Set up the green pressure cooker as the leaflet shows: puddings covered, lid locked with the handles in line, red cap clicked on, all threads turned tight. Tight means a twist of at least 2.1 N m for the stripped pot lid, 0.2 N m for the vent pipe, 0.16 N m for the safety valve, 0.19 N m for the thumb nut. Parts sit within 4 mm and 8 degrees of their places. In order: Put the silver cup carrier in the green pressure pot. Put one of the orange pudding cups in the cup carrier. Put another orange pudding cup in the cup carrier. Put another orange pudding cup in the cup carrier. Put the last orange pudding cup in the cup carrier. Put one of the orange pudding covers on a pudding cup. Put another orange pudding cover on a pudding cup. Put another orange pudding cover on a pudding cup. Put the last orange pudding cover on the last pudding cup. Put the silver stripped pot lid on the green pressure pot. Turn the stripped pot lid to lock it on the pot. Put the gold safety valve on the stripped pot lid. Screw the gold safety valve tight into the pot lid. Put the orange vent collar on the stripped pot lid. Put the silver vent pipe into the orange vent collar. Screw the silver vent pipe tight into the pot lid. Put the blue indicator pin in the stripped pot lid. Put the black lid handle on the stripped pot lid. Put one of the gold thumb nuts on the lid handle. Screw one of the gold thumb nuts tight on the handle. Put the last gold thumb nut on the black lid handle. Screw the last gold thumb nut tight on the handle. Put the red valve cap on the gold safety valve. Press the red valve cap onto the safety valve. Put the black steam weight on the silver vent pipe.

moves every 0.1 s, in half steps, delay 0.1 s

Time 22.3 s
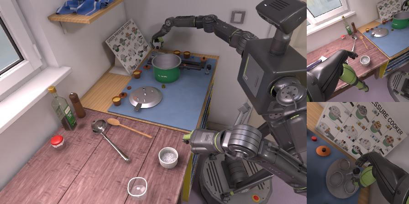C542 R493692616500600500406500533045t515517624i524577625m506577625r490540566l478539560e581634570 L533650352516594530589500455096t515512623i523394624m506394625r490460566l479461560e607647312

hold
Rt500501500m500499500
Rt500505500i500496500m500495500
hold
Ri500496500m500495500
Rt500503500i500496500m500495500
Rt500503500i500496500m500495500
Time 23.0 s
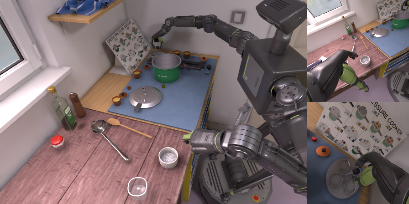C542 R493691616500600500406500533036t515521624i524573625m506572625r490540566l478539560e580634570 L533650352516594530589500455096t515512623i523394624m506394625r490460566l479461560e607647312

Ri500496500m500495500
Rt500503500i500496500m500495500
Rt500503500i500496500m500495500
Rt500503500i500496500m500495500
Rt500503500i500496500m500495500
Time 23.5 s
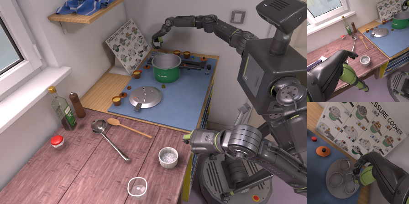C542 R493691616500600500406500533025t515525624i524567625m506564625r490540566l478539560e580634570 L533650352516594530589500455096t515512623i523394624m506394625r490460566l479461560e607647312

Rt500504500i500496500m500495500
Ri500496500m500495500
Rt500499500i500496500m500501500
Ri500496500
Ri500496500
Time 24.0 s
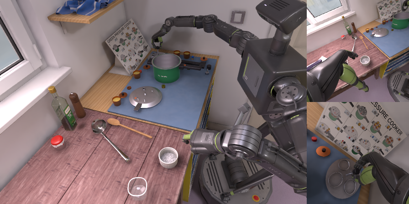C542 R493691616500600500406500533017t516528624i524561625m506560626r490540566l478539560e580634570 L533650352516594530589500455096t515512623i523394624m506394625r490460566l479461560e607647312

Rt500502500i499500500m500499500
Rt500506499i499499499m500496499r500500499l500500499
Rt500508499i499498499r500500497l501500497
R503490499
R504478497t500507498i500496499m500496498r500500497l501501497
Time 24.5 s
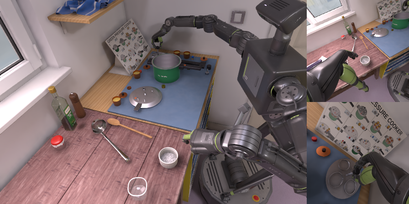C542 R493691616500600500406500533016t515529624i523559625m506560625r490540564l479539558e580634570 L533650352516594530589500455096t515512623i523394624m506394625r490460566l479461560e607647312

R504460493500498500500t500508498m500495498r500500497l501501497
R504444488500494500500t500510497i499495498r500500497
R506430478500486500500t501511497i499495498m500494497r500500497l500500498
R511422470502480501500t501512497i499494498m500493497r500500497l500500498
R513416460500472500500t501513497l500500498
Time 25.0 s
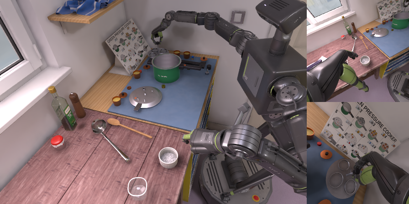C542 R494678613500600500403500526015t515529624i523559625m506560625r490540560l479540554e583631571 L533650352516594530589500455096t515512623i523394624m506394625r490460566l479461560e607647312

R515412452500466500500r500501498l500501498
R515412443500462500500t501513496r500501498
R515414438500460500500l500501499e505474498
R517436435498456499500e506478496
R519464429498452499500r499501499l500501499
